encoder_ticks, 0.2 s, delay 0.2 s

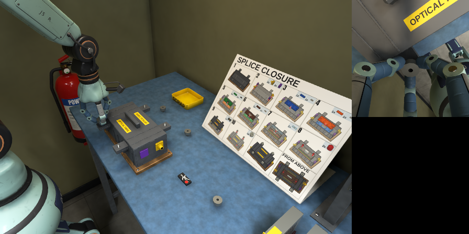R joints -13 -4 138 -3 37 169, 268 65 110, 0 0 -100, -89 -45 0, 19, tips 0 -17 146, 15 9 147, -15 8 147. Torso joints 259. Base. Camera 121 -600 581, 46 66 -60, 81 -59 -2
1898,1999,3624,2014,2474,3969,19,0,-17,146,15,9,147,-15,8,147,259,0,0,2048

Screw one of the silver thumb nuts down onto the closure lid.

1897,1994,3621,2013,2482,3893,22,0,-20,146,17,10,147,-17,9,147,259,0,0,2048
